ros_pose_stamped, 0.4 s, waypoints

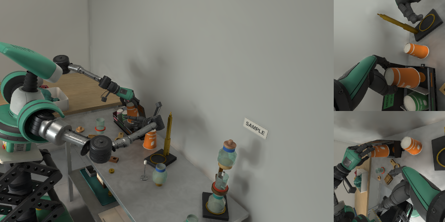R 522 -208 987, -60 80 -8, 60 39 -69, 96, tips 15 -10 124, 24 104 125, 7 104 125, -10 41 66, -22 39 59. L 637 -20 970, 50 22 -84, -62 77 -16, 54, tips 15 -10 125, 24 -80 125, 6 -80 126, -10 -40 63, -21 -39 57. Base. Camera -205 -1459 1795, 55 70 -45, 81 -57 10
right_pose: {position: {x: 0.5217, y: -0.2077, z: 0.9869}, orientation: {x: -0.549, y: -0.486, z: -0.052, w: 0.678}}
right_gripper: {position: 0.0960}
right_thumb: {thumb_x: 0.0147, thumb_y: -0.0103, thumb_z: 0.1236}
right_index: {index_x: 0.0238, index_y: 0.1042, index_z: 0.1247}
right_middle: {middle_x: 0.0066, middle_y: 0.1044, middle_z: 0.1254}
right_ring: {ring_x: -0.0097, ring_y: 0.0407, ring_z: 0.0659}
right_little: {little_x: -0.0217, little_y: 0.0392, little_z: 0.0591}
left_pose: {position: {x: 0.6370, y: -0.0197, z: 0.9698}, orientation: {x: -0.338, y: 0.898, z: 0.015, w: 0.282}}
left_gripper: {position: 0.0543}
left_thumb: {thumb_x: 0.0147, thumb_y: -0.0104, thumb_z: 0.1248}
left_index: {index_x: 0.0237, index_y: -0.0797, index_z: 0.1254}
left_middle: {middle_x: 0.0064, middle_y: -0.0797, middle_z: 0.1257}
left_ring: {ring_x: -0.0097, ring_y: -0.0404, ring_z: 0.0629}
left_little: {little_x: -0.0213, little_y: -0.0391, little_z: 0.0569}
base: {forward: 0.0000, left: 0.0000, turn_left: 0.000}

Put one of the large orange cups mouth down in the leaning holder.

right_pose: {position: {x: 0.5215, y: -0.2077, z: 0.9870}, orientation: {x: -0.549, y: -0.486, z: -0.052, w: 0.678}}
right_gripper: {position: 0.0958}
right_index: {index_x: 0.0237, index_y: 0.1039, index_z: 0.1244}
right_middle: {middle_x: 0.0066, middle_y: 0.1050, middle_z: 0.1253}
right_ring: {ring_x: -0.0097, ring_y: 0.0407, ring_z: 0.0660}
right_little: {little_x: -0.0214, little_y: 0.0391, little_z: 0.0585}
left_pose: {position: {x: 0.6379, y: -0.0202, z: 0.9588}, orientation: {x: -0.339, y: 0.897, z: 0.009, w: 0.284}}
left_gripper: {position: 0.0393}
left_thumb: {thumb_x: 0.0148, thumb_y: -0.0131, thumb_z: 0.1248}
left_index: {index_x: 0.0235, index_y: -0.0782, index_z: 0.1253}
left_middle: {middle_x: 0.0065, middle_y: -0.0788, middle_z: 0.1256}
left_ring: {ring_x: -0.0098, ring_y: -0.0406, ring_z: 0.0633}
left_little: {little_x: -0.0210, little_y: -0.0391, little_z: 0.0574}
base: {forward: 0.0000, left: 0.0001, turn_left: 0.000}
